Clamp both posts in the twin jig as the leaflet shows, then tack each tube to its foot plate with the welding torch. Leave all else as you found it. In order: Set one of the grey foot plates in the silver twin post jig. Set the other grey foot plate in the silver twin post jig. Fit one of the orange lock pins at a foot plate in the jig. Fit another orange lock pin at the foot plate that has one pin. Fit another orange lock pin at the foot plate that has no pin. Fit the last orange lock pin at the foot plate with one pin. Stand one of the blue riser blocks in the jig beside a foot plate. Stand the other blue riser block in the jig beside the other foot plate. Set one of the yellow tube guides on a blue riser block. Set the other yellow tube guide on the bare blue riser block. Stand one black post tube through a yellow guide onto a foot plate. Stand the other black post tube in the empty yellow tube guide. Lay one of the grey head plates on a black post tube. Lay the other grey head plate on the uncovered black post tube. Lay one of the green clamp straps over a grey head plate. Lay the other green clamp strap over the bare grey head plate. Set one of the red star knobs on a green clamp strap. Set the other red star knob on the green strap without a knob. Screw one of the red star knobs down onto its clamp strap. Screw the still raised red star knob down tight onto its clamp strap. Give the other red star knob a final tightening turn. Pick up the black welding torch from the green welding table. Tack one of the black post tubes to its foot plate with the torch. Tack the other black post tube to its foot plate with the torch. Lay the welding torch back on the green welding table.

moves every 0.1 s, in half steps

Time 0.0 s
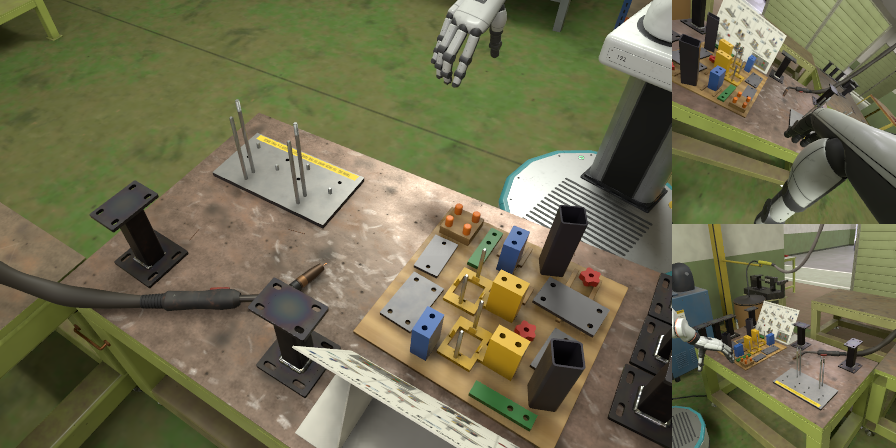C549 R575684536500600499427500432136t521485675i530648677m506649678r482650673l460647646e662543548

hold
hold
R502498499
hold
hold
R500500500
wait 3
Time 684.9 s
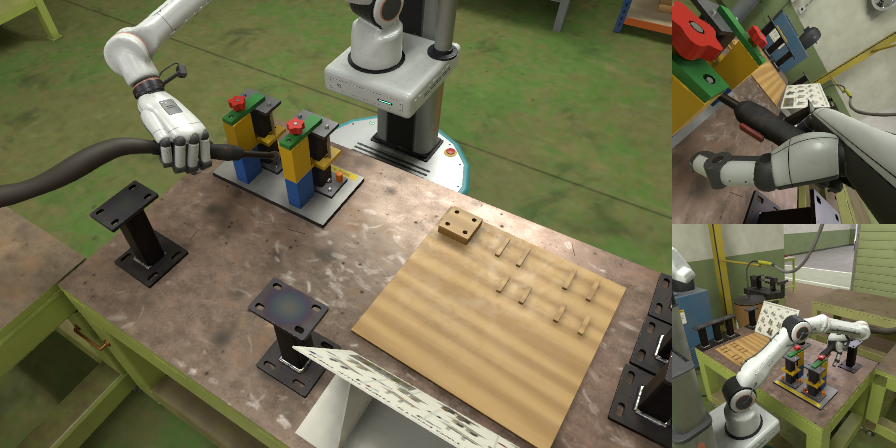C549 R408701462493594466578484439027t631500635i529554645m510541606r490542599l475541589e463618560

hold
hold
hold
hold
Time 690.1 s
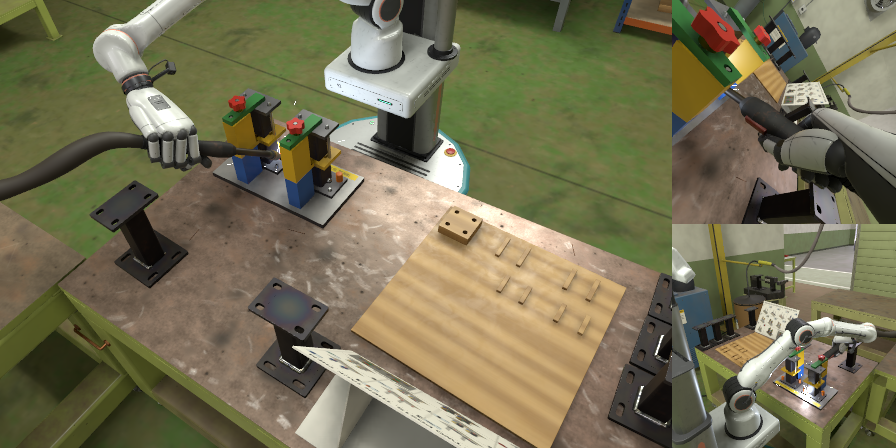C549 R401701466492593465578484440000t583591653i529558647m510542606r490541599l476540590e460621562

hold
hold
hold
hold
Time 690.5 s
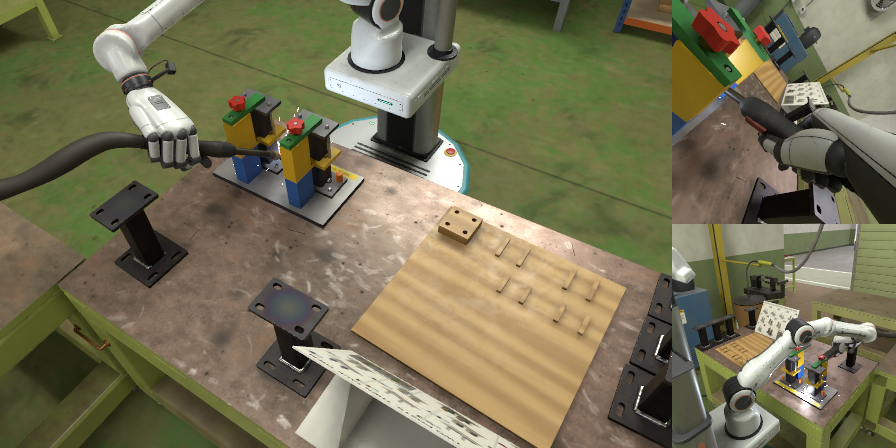C549 R401701466492593465578484440000t583591653i529558647m510542606r490541599l476540590e460621562

hold
hold
Rt512485503i500499500m500500501l499500500
Rt525462504i500499500m500500501
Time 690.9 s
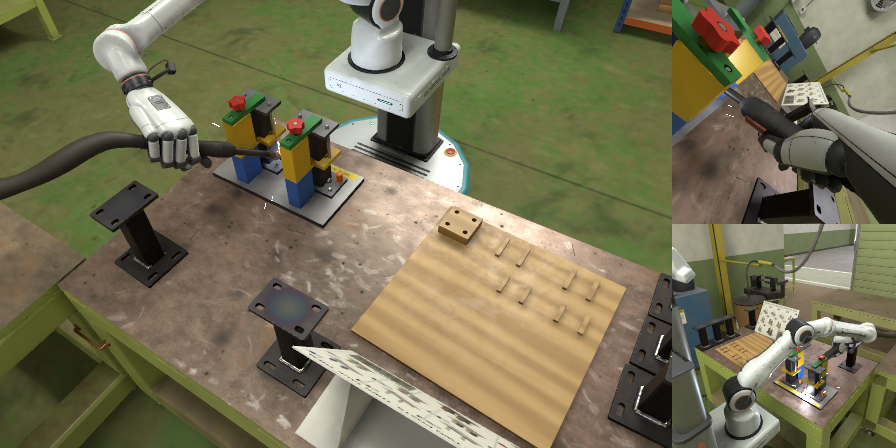C549 R401701466492593465578484440000t583590653i529558647m510542606r490541599l476540590e460621562

Rt526463502i500500499m500500499
Rt526466495m500500499
Rt521473490
Rt517477488i500499500
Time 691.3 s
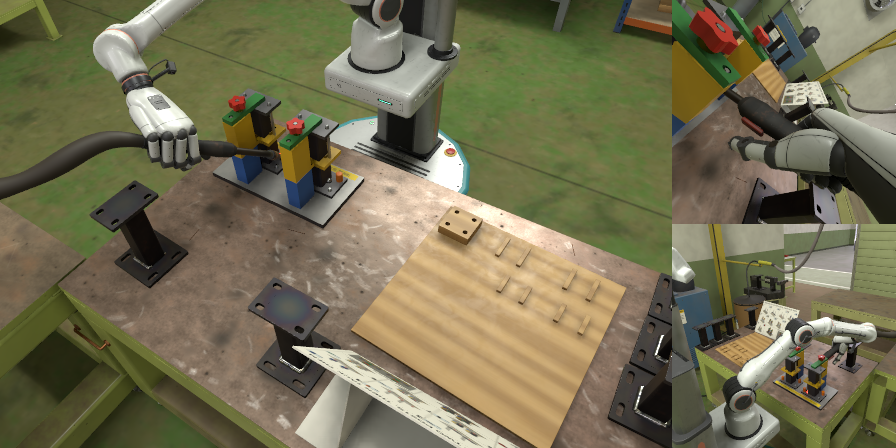C549 R401701466492593465578484439000t617543652i529559647m510542607r490541599l475540591e460621562

Rt510479492
Rt505477494
Rt503473495
Rt502477495
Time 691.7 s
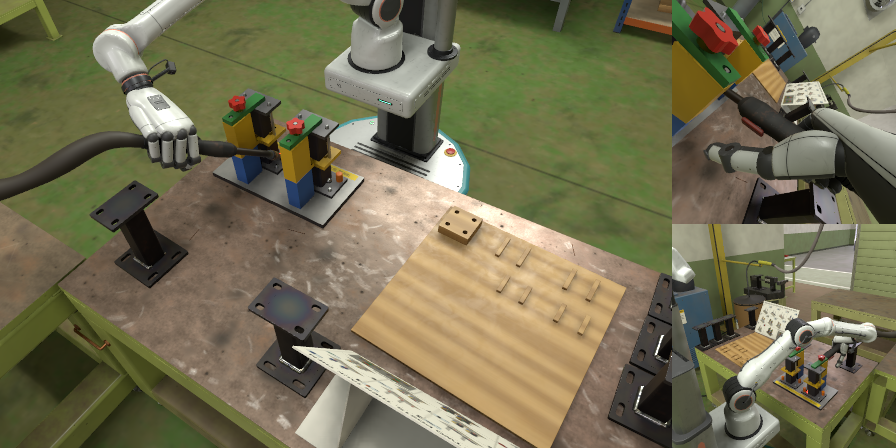C549 R401701466492594465578484439015t629513642i529559648m510542607r490541599l475540591e460621562

hold
Rt500495498
hold
hold
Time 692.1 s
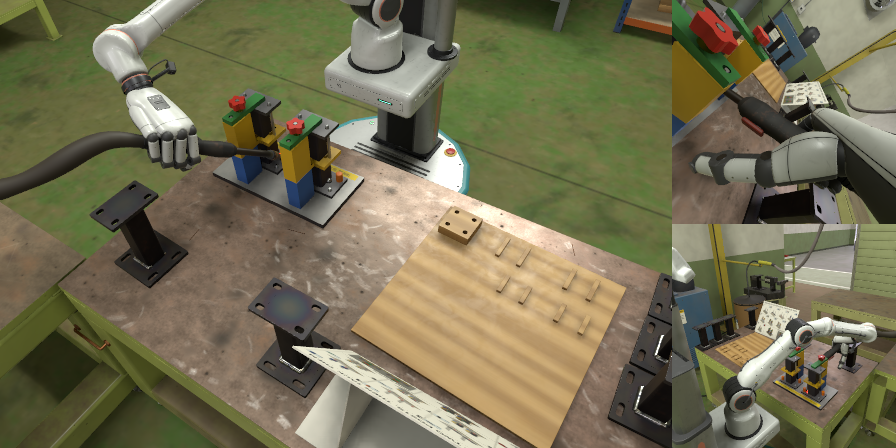C549 R401701466492594465578484439029t629500639i529559648m510542607r490541599l475540591e460621562

Rl501500499
hold
hold
hold
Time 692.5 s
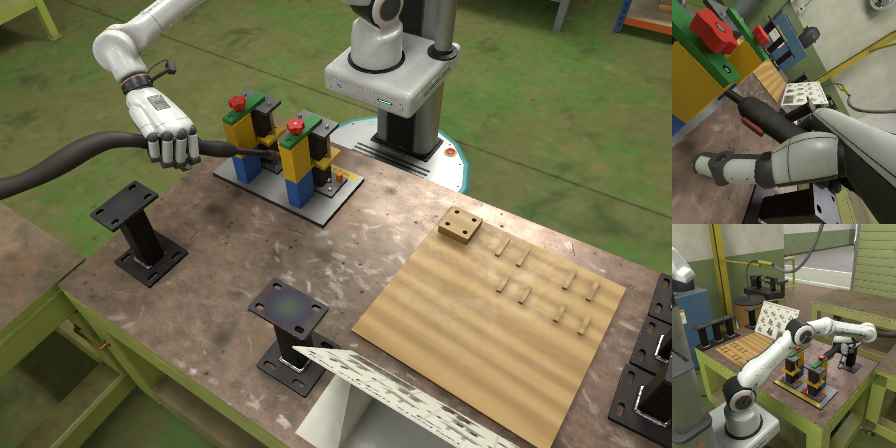C549 R401701466492594465578484439029t629500639i529559648m510542607r490541599l475540591e460621562

hold
hold
hold
hold
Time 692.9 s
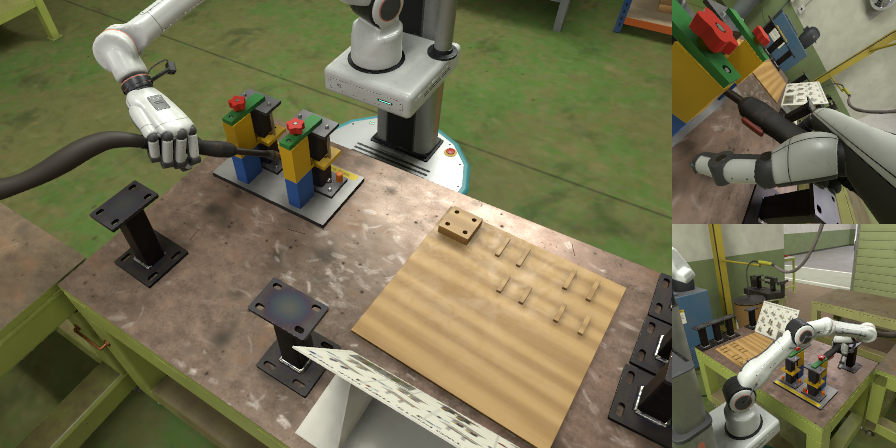C549 R401701466492594465578484439029t629500639i529559648m510542607r490541599l475540591e459621562

hold
hold
Rm500500499
hold
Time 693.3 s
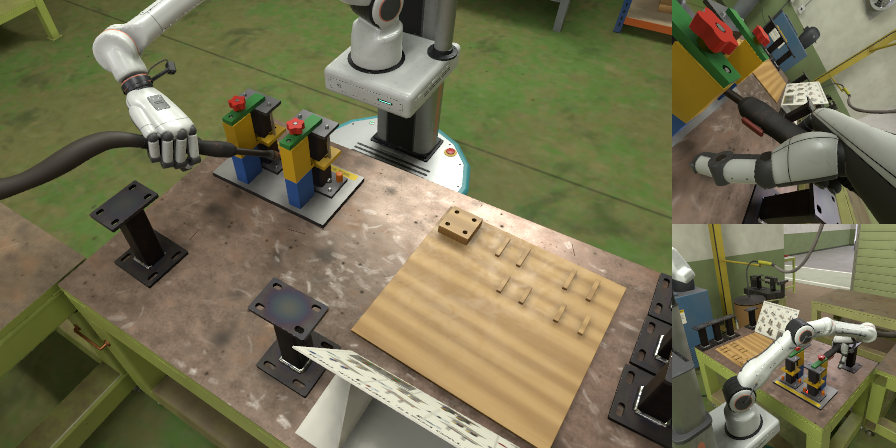C549 R401701466492594465578484439029t629500639i529559648m510542607r490541599l475540591e459621562

hold
hold
hold
hold
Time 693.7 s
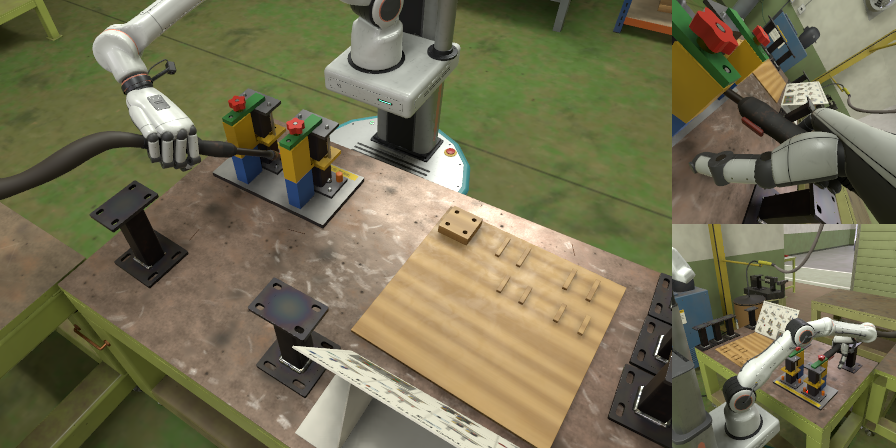C549 R401701466492594465578484439029t629500639i529559648m510542607r490541599l475540591e459621562

hold
hold
R503494501
R507484488
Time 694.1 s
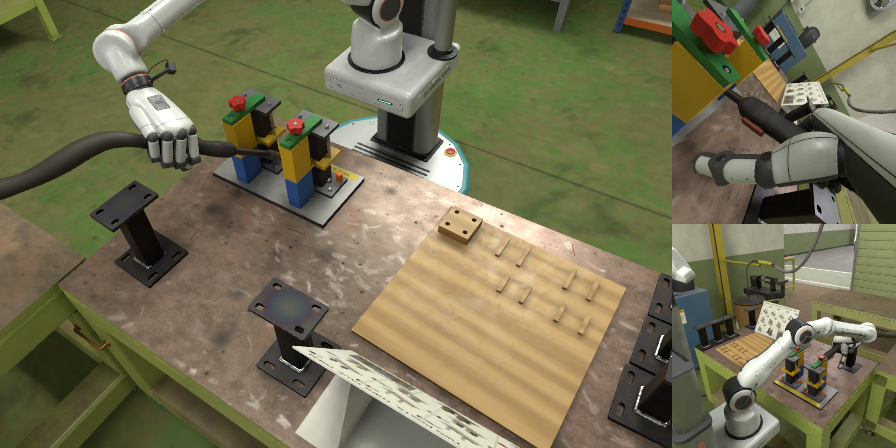C549 R401701466492594465578484439029t629500639i529559648m510542607r490541599l475540591e460621562

R512472474
R515464463
R516464461l500500499
R515468466
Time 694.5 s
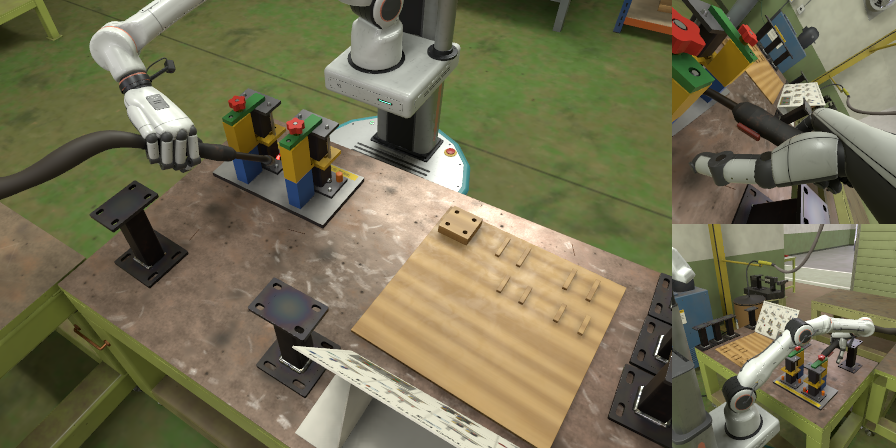C549 R404695459492594466578484440028t629500639i529558647m510542609r490541599l475540590e461622558

R513474476
R508482489
hold
hold
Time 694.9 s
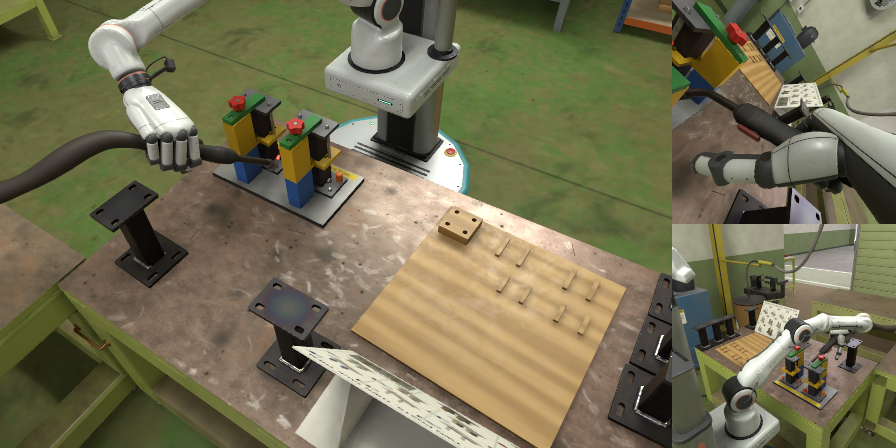C549 R405693456492594465578484440028t629500639i529558647m510542609r490541598l475540590e461622557

R501494502
hold
R502486495
R499472485
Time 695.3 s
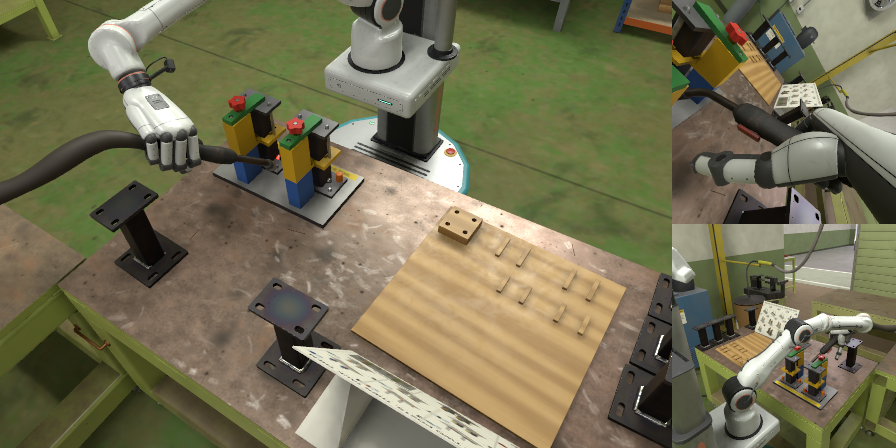C549 R405692455492593465578484440028t629500639i529558647m510542609r490541598l475540590e461623557

R498464472500502500500
R497464466501504502500
R491474455502512504500
R485482443501524506500
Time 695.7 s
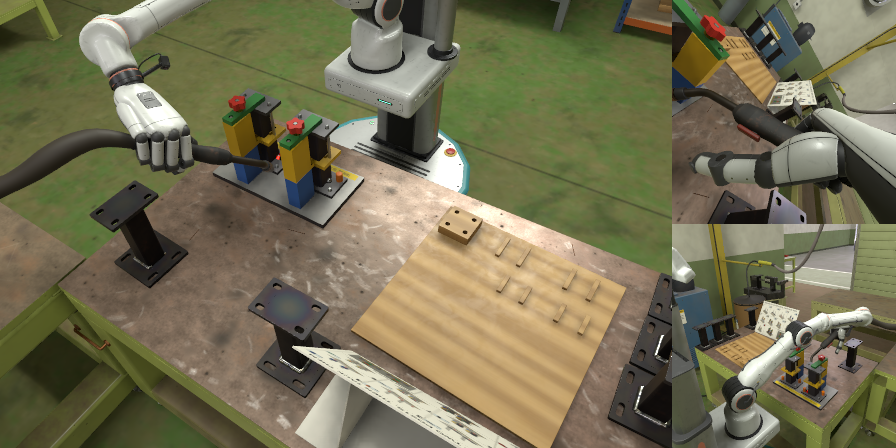C549 R404686447490593466576485436028t629500639i529558647m510542609r490541598l475540590e460628553

R486494436501530506500
R492500435502534504500
R503508438503536501500
R516512446503534496500
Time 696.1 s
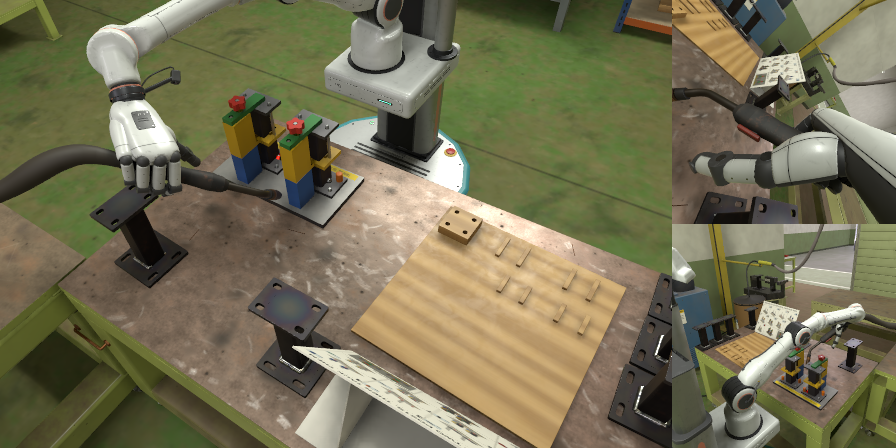C549 R402688433482594473558488420028t629500639i529558647m510542609r490541598l475540590e463630547

R524518453504534494500
R525524456504534494500
R528530457504534494500
R525536461504536494500
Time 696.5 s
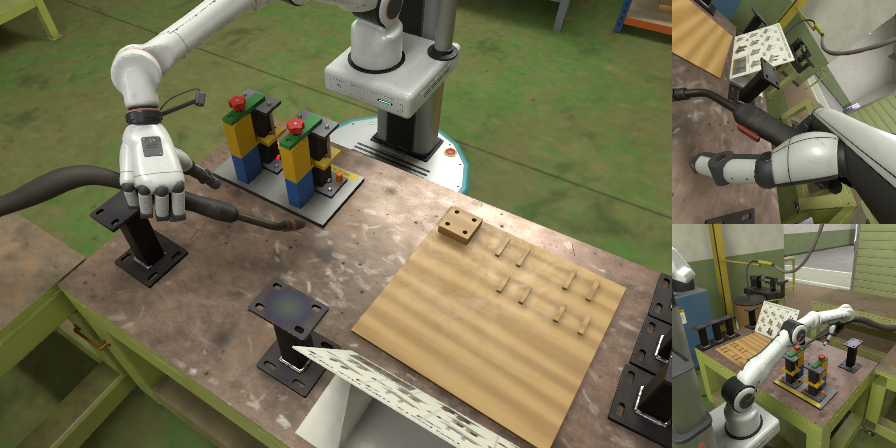C549 R407694424483597481536489407028t629500639i529558647m510542609r490541598l475540590e469630543

R521542465503534492500
R517548467501528493500
R509554473500520496500
R498560483500510500500
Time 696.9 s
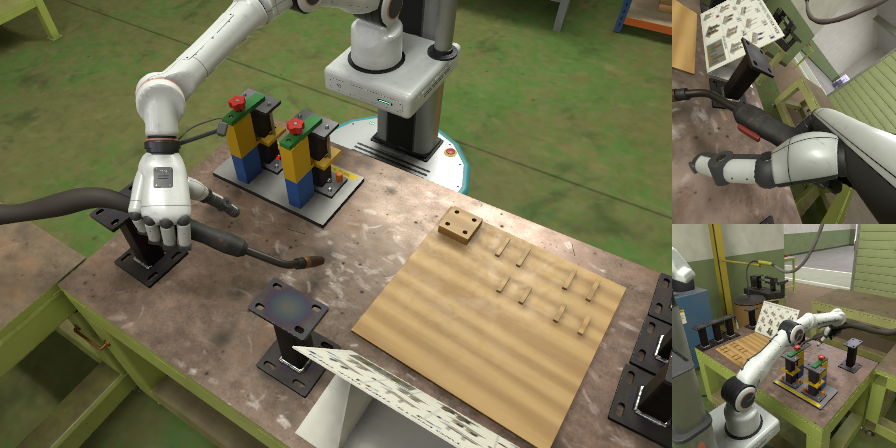C549 R411704417485598487516489402028t629500639i529558647m510542609r490541598l475540590e471633539

R490562489
R490564489
R492568488
R490568489
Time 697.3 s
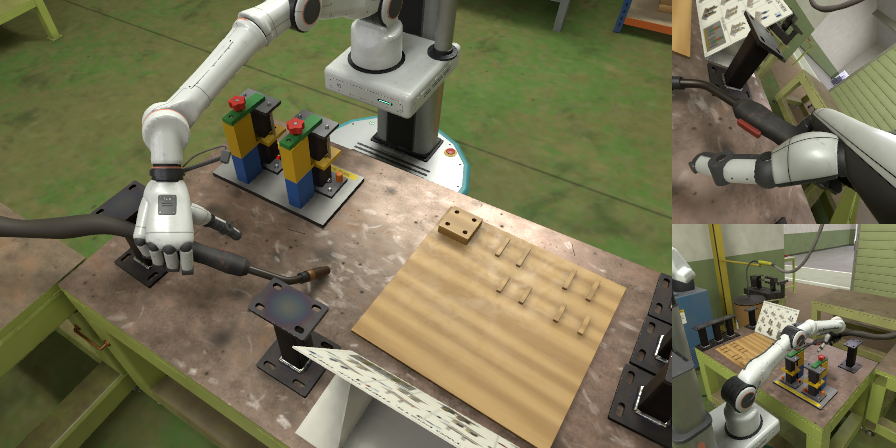C549 R409721413485598488514490401028t629500639i529558647m510542607r490541598l475540590e469643535

R490566489
R490564489
R493554490
R495536494
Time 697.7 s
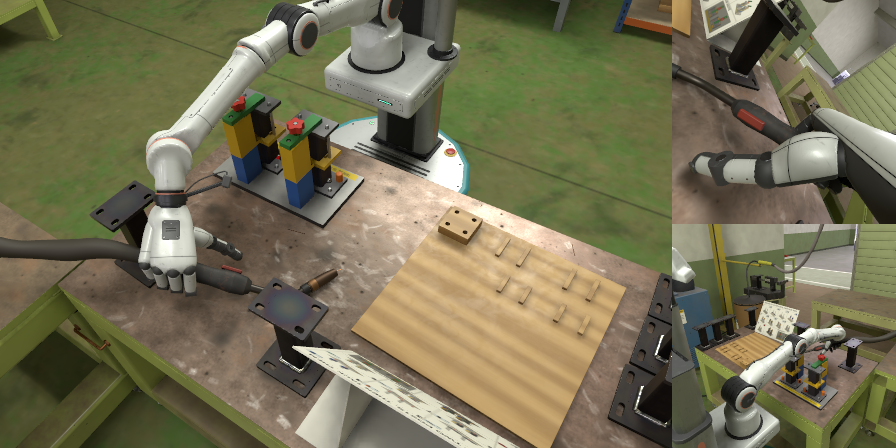C549 R407735411486598488514490401028t629500639i529558647m510542606r490541598l475540590e467655532

R496518497
R497506499
hold
hold
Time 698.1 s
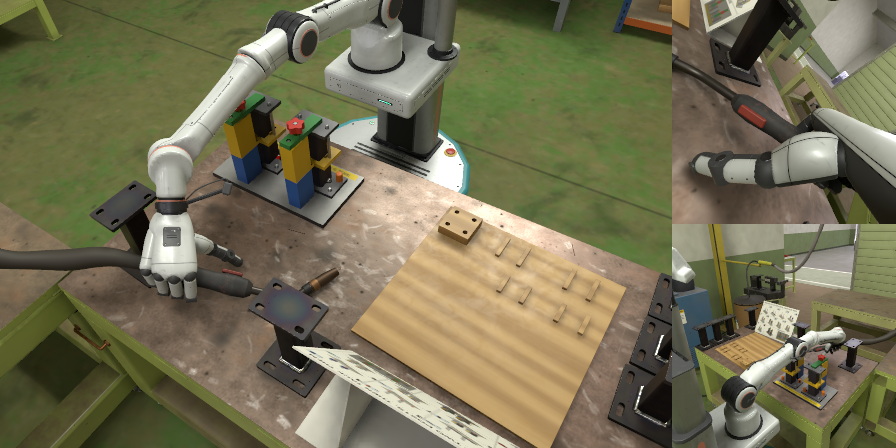C549 R406738410485598487514489402028t629500639i529558647m510542606r490541598l475540590e466658532

hold
Rt476507517i499492499m499503512r497502511l498502509
Rt475515520l499502510
Rt475509518i499492499m499504512r498503511l500503510
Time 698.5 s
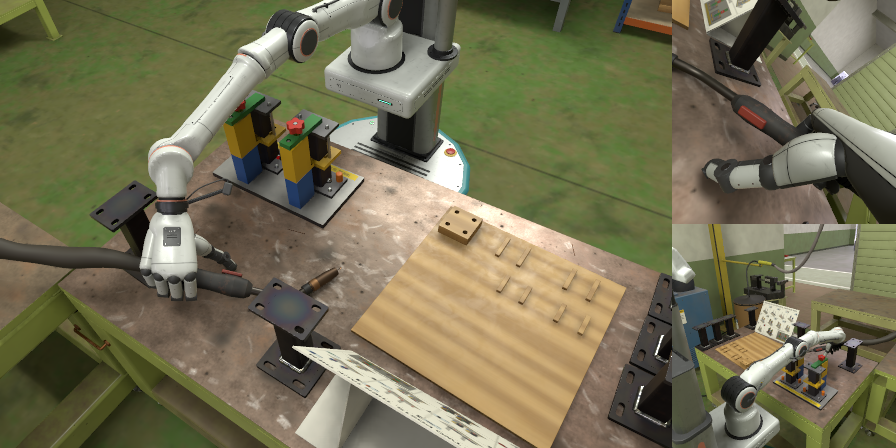C549 R406738410485598487514489402020t610507654i528552647m509544616r488543607l473541599e467658532

Rt486496509i499492498m499505512r499504511l500504510
Rt486482505i500492498m499506512r499505511l500505510
Rt490483502i500493498m500506512r499505511l499505510
Rt497489499i500497501m500506511r499504509l499506510
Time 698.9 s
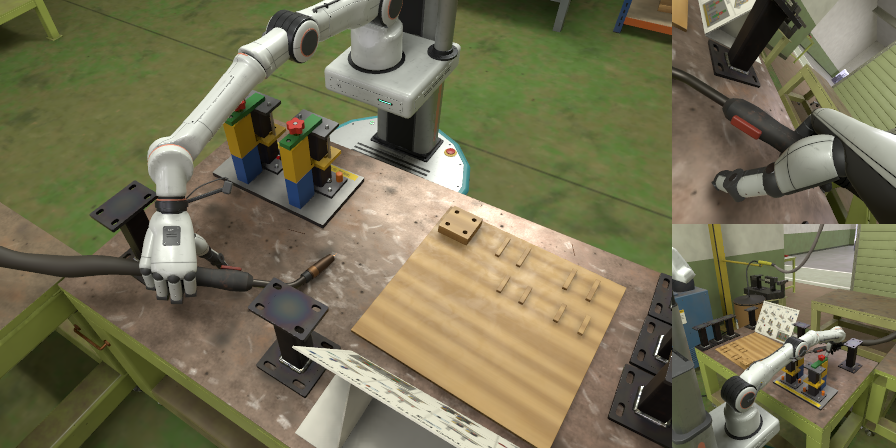C549 R407737410486598488513490401028t597498660i528544646m508550630r487548621l472546611e467658531

Rt504497498i500504506m500505509r499502507l499505508
Rt504500499i500510510m499503508r500501506l500502505
Rt504501498i501512510m500501506r500500505l501496501
Rt505501497i501513510m500501505r500500505l501494499
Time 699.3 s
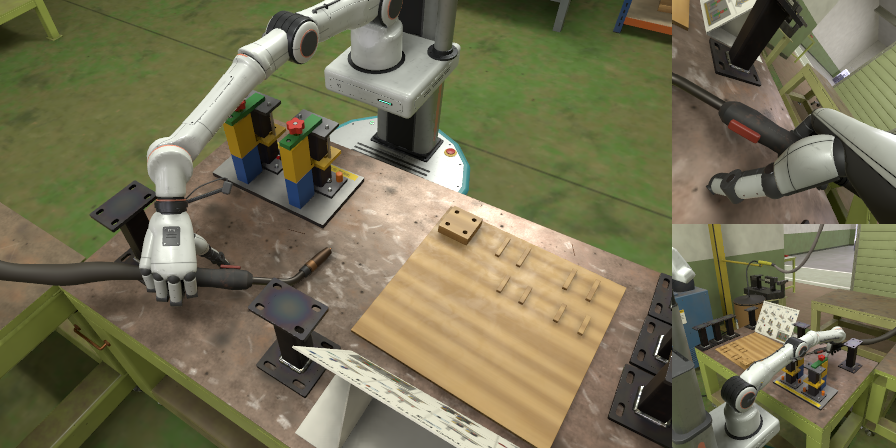C549 R406738410486598489513491401038t601495658i528553657m508555642r486550630l470549620e467659531

Rt505501496i501507506m500501505r500501505l501494499
Rt504490495i500501503m500501505r500501505l499501505
Rt505497497i500508506m499511511r499509511l498508509
Rt499507503i500509506m499511510r499510510l498508509
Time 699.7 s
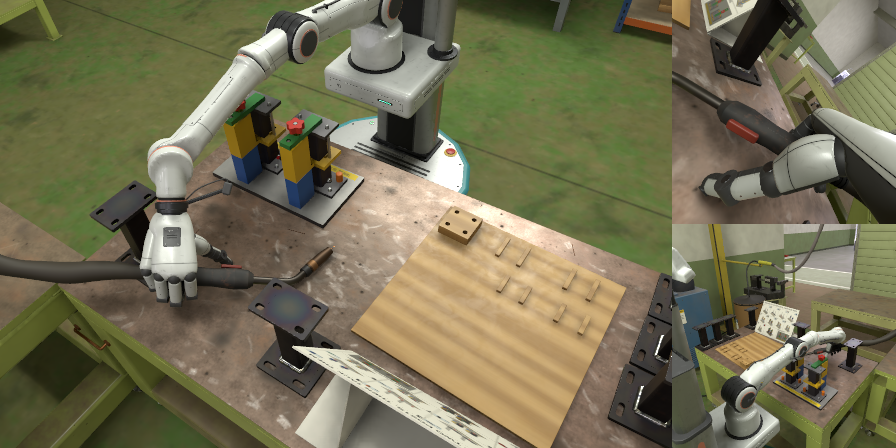C549 R406738410486598488514490401049t607489653i529561664m508558650r486553638l470548625e467658532

Rt492515508i500509506m499511510r498509510l498509509
Rt489515508i500506504m500506507r499504506l498509508
Rt486509509i500504504m500504506r500501505l500510508
Rt491499505i500504503m500503505r500501504l498510508
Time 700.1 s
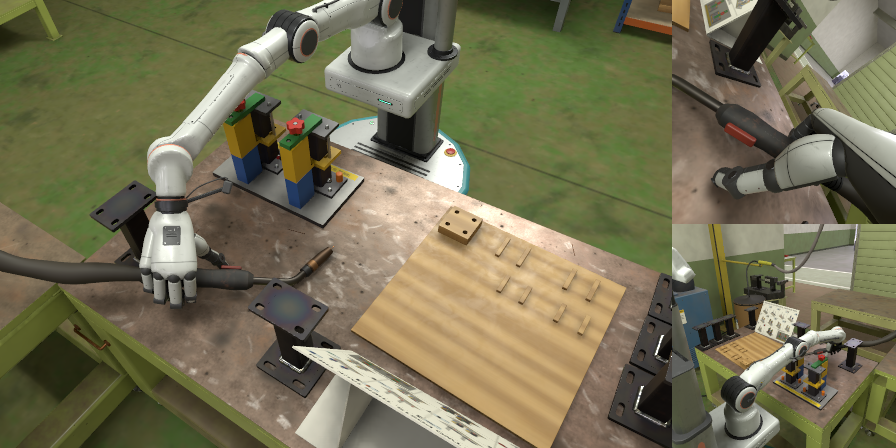C549 R407737410486598488514490401046t600504660i529572671m507570662r484563650l468560636e467658532

Rt499496501i501504503m500503505r500502505l495509507
Rt503497498i501505503m499503505r500503505l492510507
Rt504497497i500505503m499504505r500503505l493511506
Rt505499497i500504503m500504505r500503505l495505504
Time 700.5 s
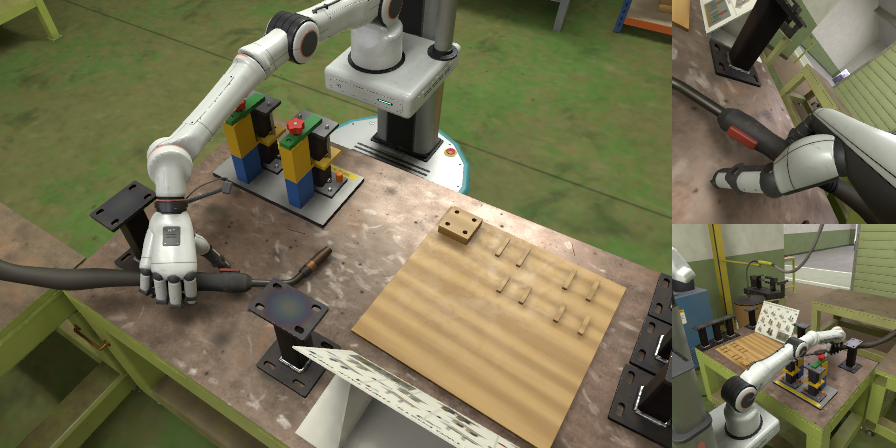C549 R407738410486598489513490401053t602502659i530578675m506574668r484566656l461573646e467659531

Rt506500496i500504502m500504504r500503504l499499502
Rm500503504r500502504l502495501
Rt496500502i500502501m500503504r499502504l501498501
Rt488500507m500503504r499503504l498501502
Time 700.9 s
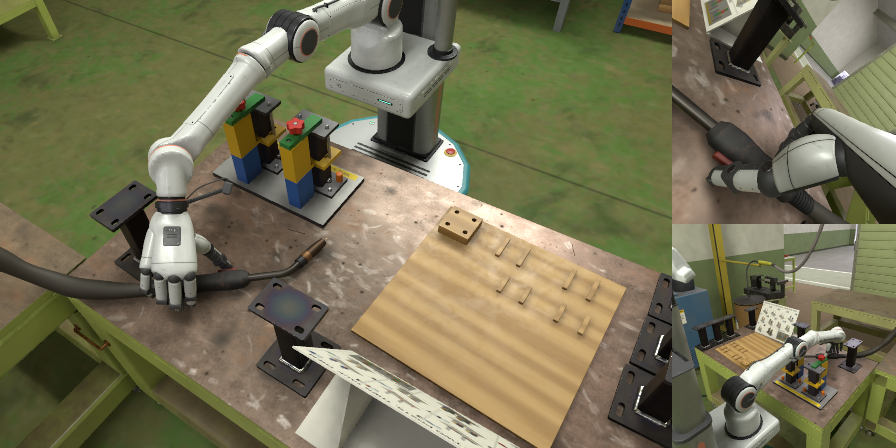C549 R406738410485598488514490401058t606501656i530582678m506579674r484570663l461571649e467658532

R500498500t483500509m500504504r499503504l497503503
R498502501t482501508r500504504l497503502
Rr500504504l498503502
Rt495503502r500504504l498503502
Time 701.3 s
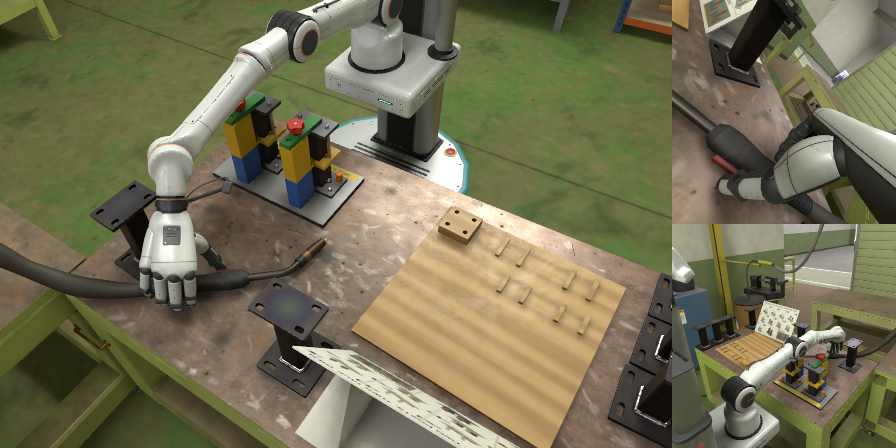C549 R407737410485598488513490401063t591499663i530583678m506583678r483575668l457575652e467658531

Rt505504498r499504504
R497506499t504503499r499503503l498503502
Rt500528498i500508500m500509499r500510501l494511502
Rt499533498l494511501
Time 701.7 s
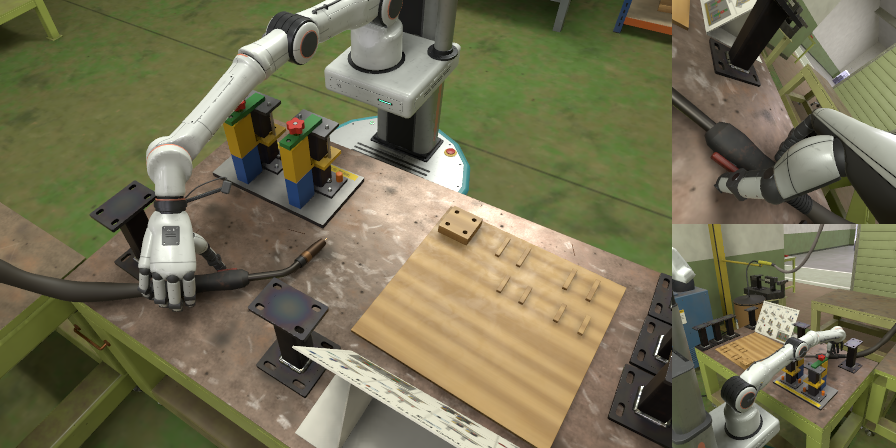C549 R406737410485598489514491401060t595503662i530584678m506585678r482581672l454581655e466659531

Rt498537498i500508500m500510500r500509500l495510500
Rt498528497i500506500r500507501l499505500
Rt503507499i500507500
Rt505491499i500508499l501501500
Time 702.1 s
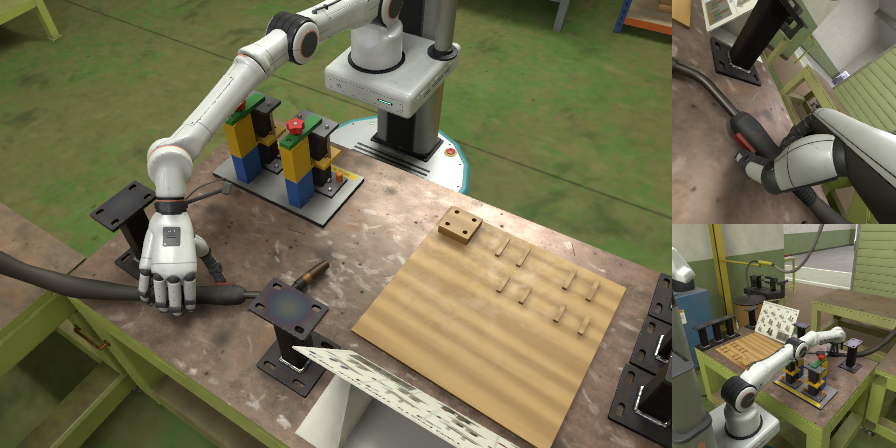C549 R406738410485598488514490402035t593537660i530594678m506594678r482591673l449591655e466659531

Rt507479498i500505499l502501500
Rt507472496i500499500
Rt507478495i500496500
Rt506485496i500496500l502501500
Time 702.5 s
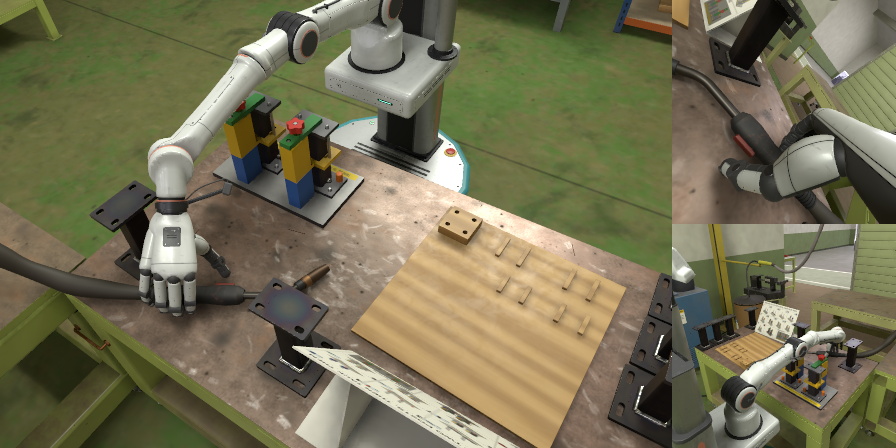C549 R406738410485598488514490401063t603511656i530598678m506595678r482592673l452592655e467659531

Rt505490496
Rt501500500i500499500
Rt496509503l502500500
Rt496512504
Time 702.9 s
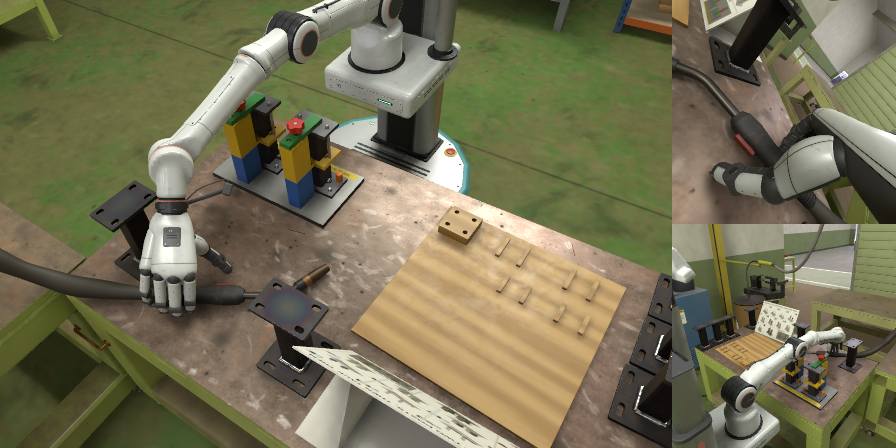C549 R406738409484598487514490402066t606508654i530596678m506595678r482592673l454593655e467658531

Rt495509504
R502500504t498512501l501501500
Rt499513500l501501500
Rl501501500
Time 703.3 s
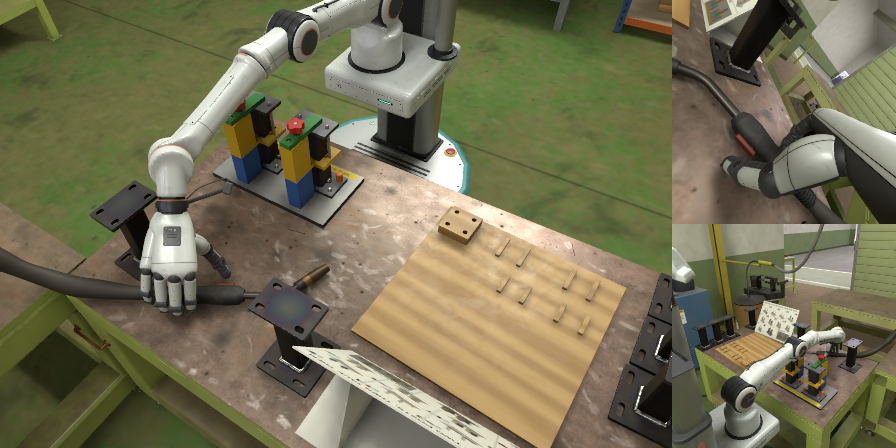C549 R406738410485598488514490401052t603522657i530595678m506595678r482592673l456594655e467658531

Rt499503501l501501500
Rt496496503l501500500
Rt497489502i500509500m500510500r500510500l499509500
Rt497479501i500512501m500511500l498513500
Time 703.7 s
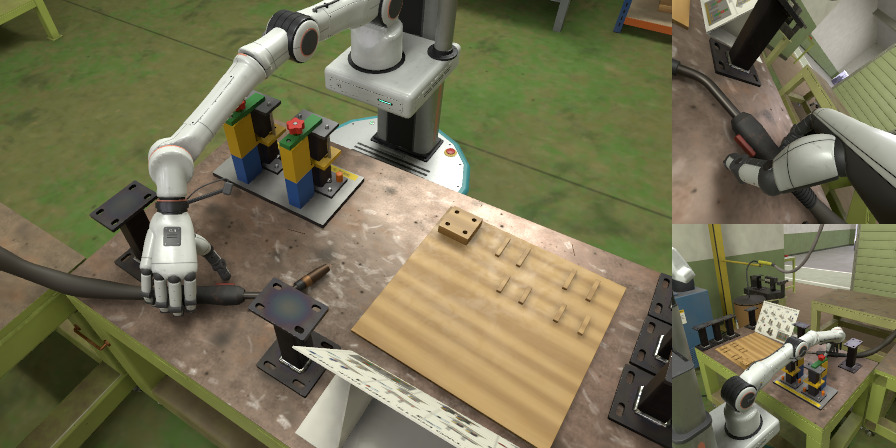C549 R406738410485598488514490401053t602523658i530597678m506597678r482595673l457596655e467658531

Rt497480501i500512501m500511500r500510500l498512500
Rt497484500i500506500m500507500r500506500l501506500
Rt498495500l502502500
Rt503505497l503501500
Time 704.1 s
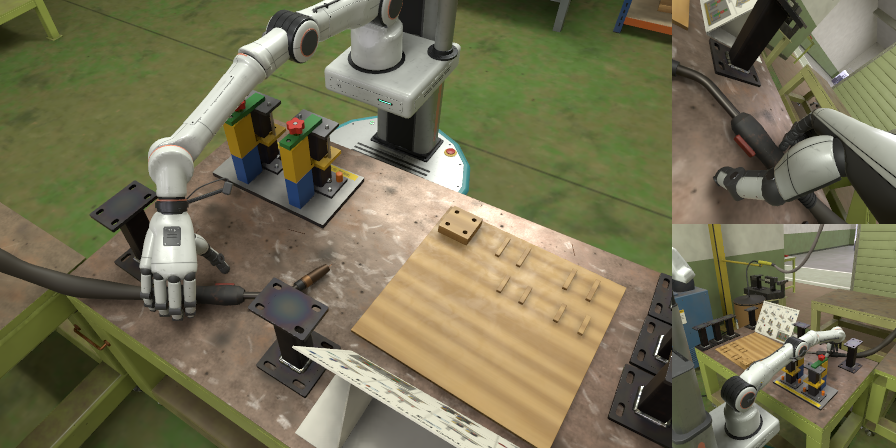C549 R406738410485598488513490401084t600504657i530609678m506609678r482606673l457608655e467658531

Rt501510498
Rt501510498
Rt501507498
Rt502504499
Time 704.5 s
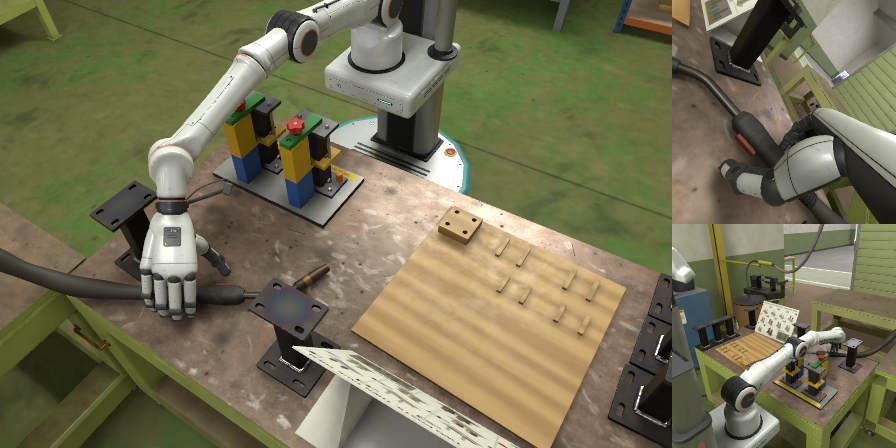C549 R406738410485598488514490401074t602514654i530609678m506609678r482606673l459609655e467658531

Rt502502499
Rt498500501
Rt495499503
R501496502t495499503
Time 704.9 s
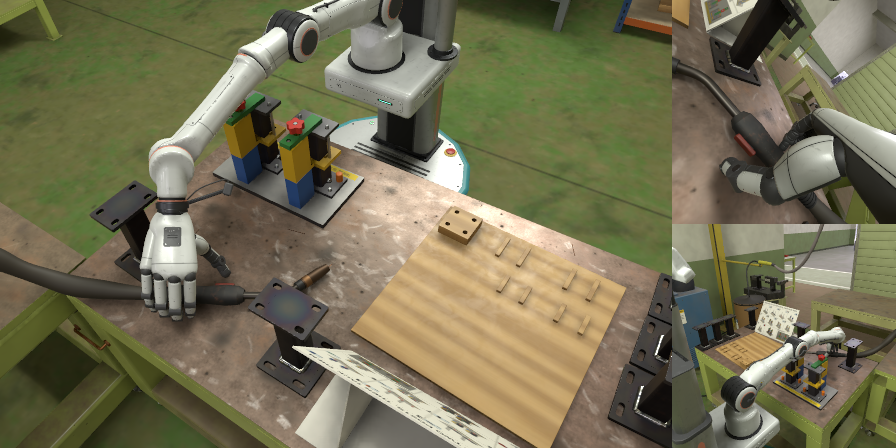C549 R406738410484598487514489402072t601516655i530609678m506609678r482606673l459609655e467658531

R501482502t498500501
R502466504t504501497
R506450513t502500499
R516444523t499499501
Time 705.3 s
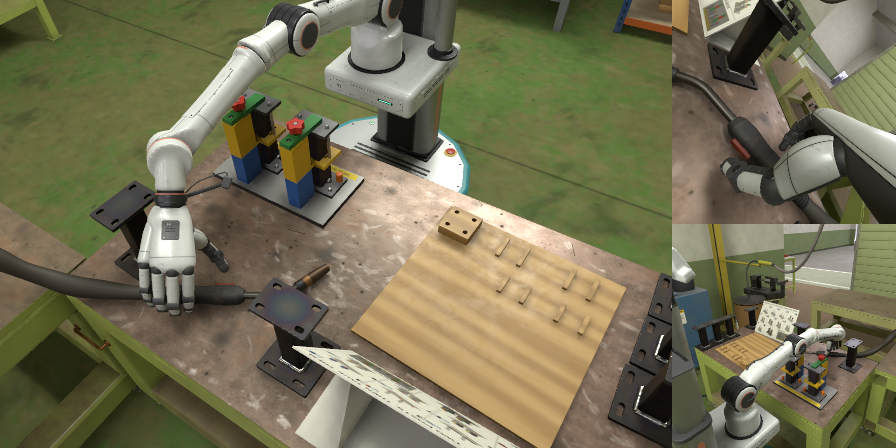C549 R407732411484598487514489402072t602516654i530609678m506609678r482606673l459609655e467652533

R518450527t496499503
R515464522
R509482513t498500501
hold
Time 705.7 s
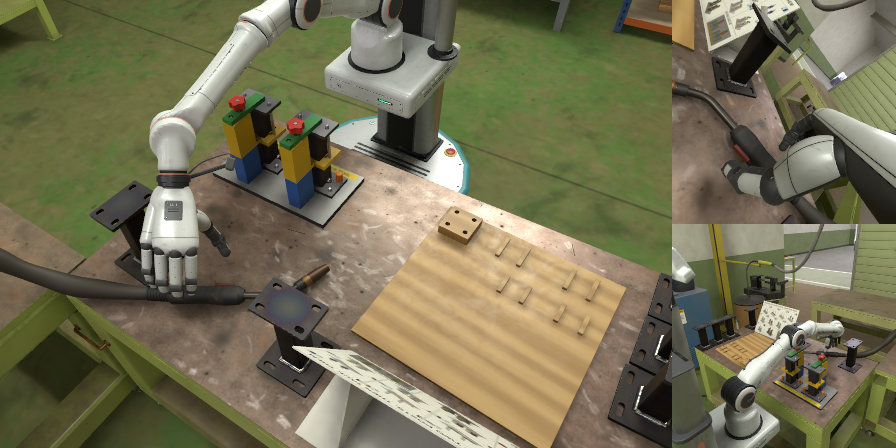C549 R410724415484598487514489402073t598515657i530609678m506609678r482606673l459609655e470640536

hold
hold
hold
hold
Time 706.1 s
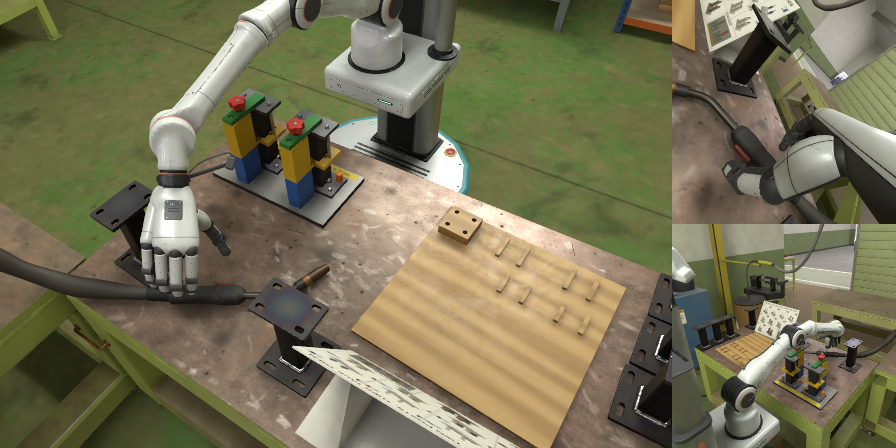C549 R410724415484598487514489402072t597515657i530609678m506609678r482606673l459609655e470640536

hold
hold
hold
hold
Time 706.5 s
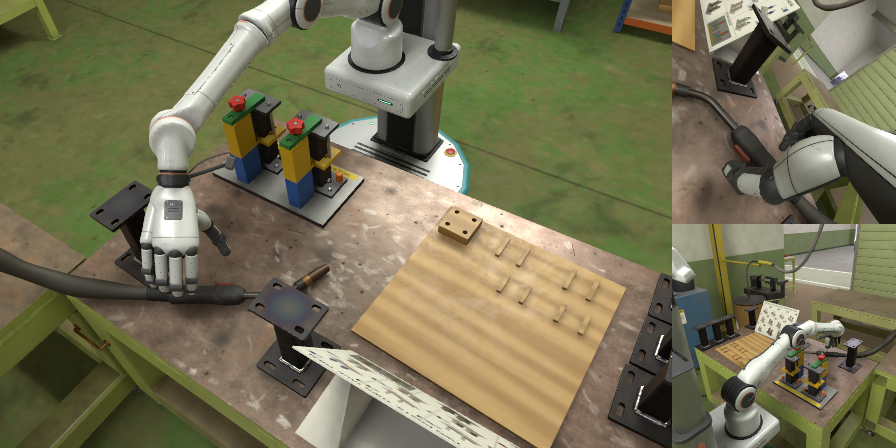C549 R410724415484598487514489402072t597515657i530609678m506609678r482606673l459609655e470640536

hold
hold
hold
hold
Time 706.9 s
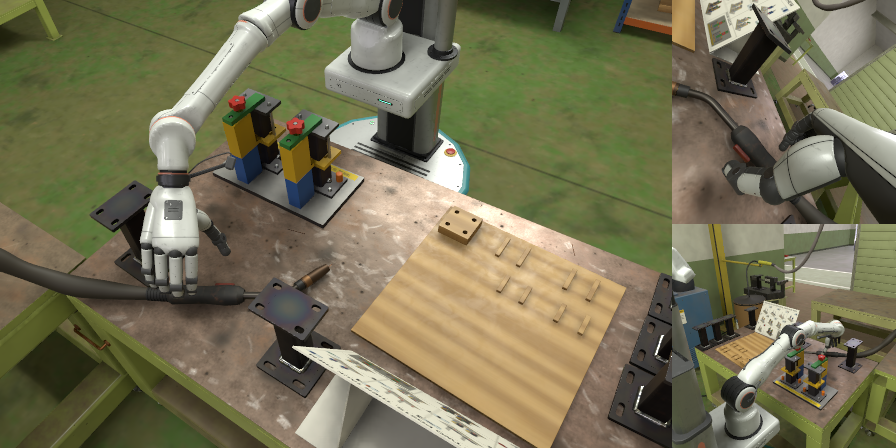C549 R410724415484598487514489402072t597515657i530609678m506609678r482606673l459609655e470640536

hold
hold
hold
hold
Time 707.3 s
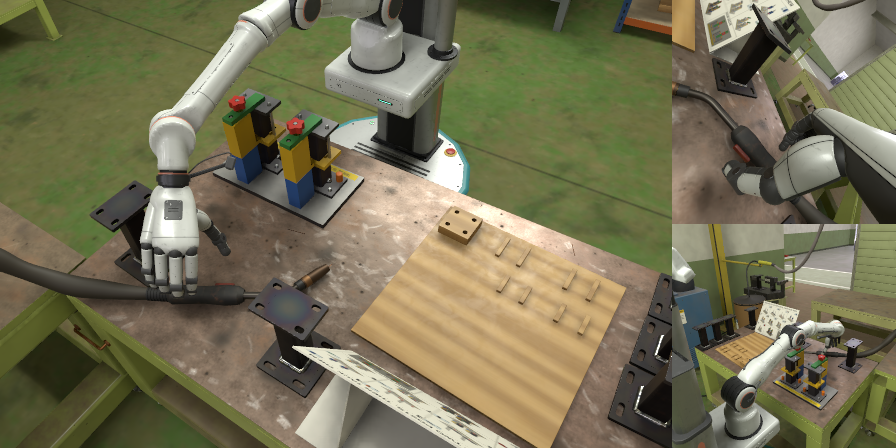C549 R410724415484598487514489402072t597515657i530609678m506609678r482606673l459609655e470640536

hold
hold
hold
hold
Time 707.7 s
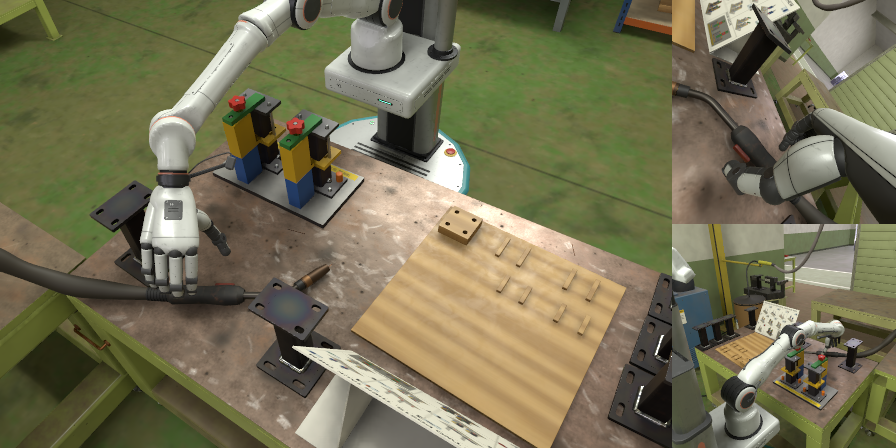C549 R410724415484598487514489402072t597515657i530609678m506609678r482606673l459609655e470640536

hold
hold
hold
hold
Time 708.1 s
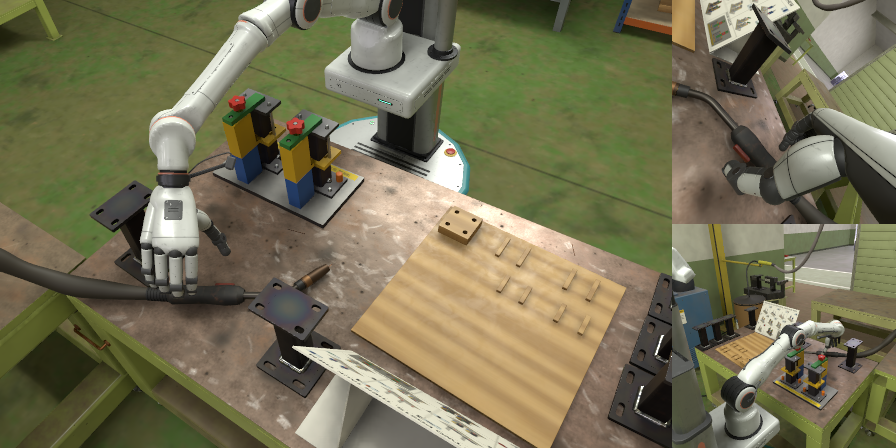C549 R410724415484598487514489402072t597515657i530609678m506609678r482606673l459609655e470640536

hold
hold
hold
hold
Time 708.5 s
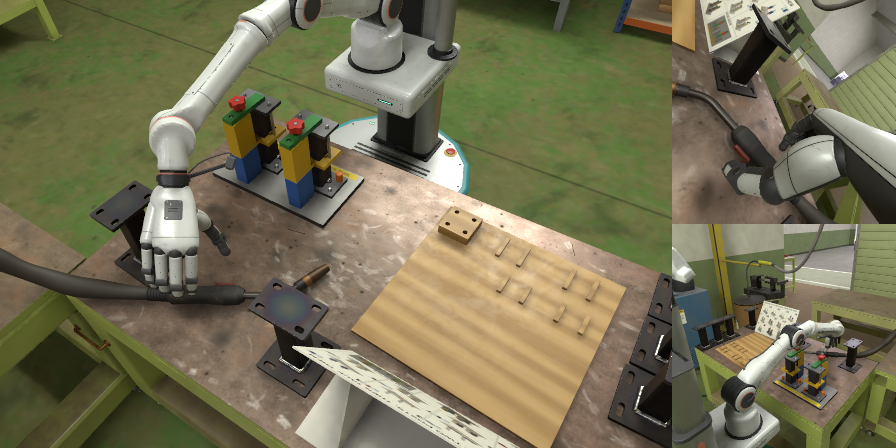C549 R410724415484598487514489402072t597515657i530609678m506609678r482606673l459609655e470640536

hold
R499480503t457496516i500512500m500512500r500516500l503512500
R499460503t428491519i500518500m500517500r500519500l502518500
R502444504t436492514m500515500r500518499l502515499
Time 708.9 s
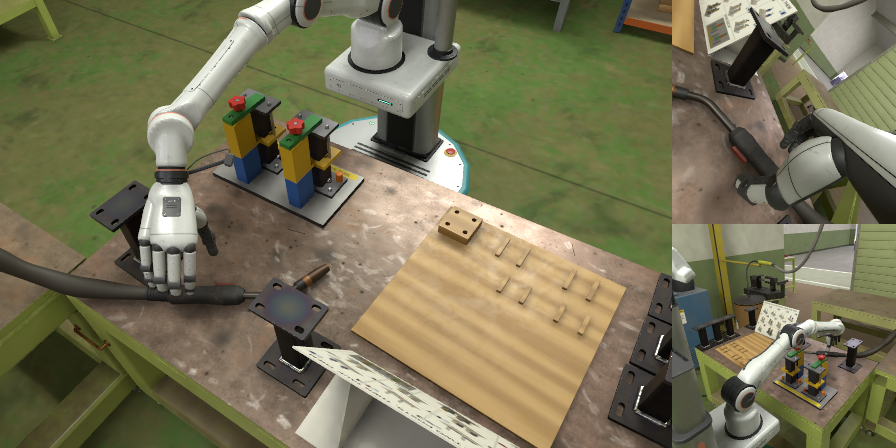C549 R410722415484598487514489402083t573512668i530616678m506616678r482615673l460616656e470638536

R507440510503502501500l501506499
R517434525506506504500t489499501l501503499
R527426545507508505500t496500500r500501500l500501500
R533426562509506505500l500501500
